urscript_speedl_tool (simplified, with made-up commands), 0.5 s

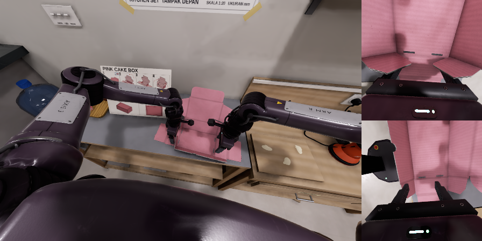R 188 561 256, -11 99 3, 27 0 96, 69. L -34 641 356, 0 100 0, -26 -1 -96, 100. Base. Head 13 54. Camera 657, 0 81 58, 100 0 0

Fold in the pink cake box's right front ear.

right: speedl(in_tool([-0.086, -0.067, 0.010, -0.01, -0.20, 0.00]), a=5)
right: rq_move(95)
left: speedl(in_tool([0.000, 0.000, 0.013, 0.00, 0.00, 0.00]), a=5)
left: rq_move(24)
set_base([0.000, 0.000, 0.000])
set_head([0.00, 0.00])
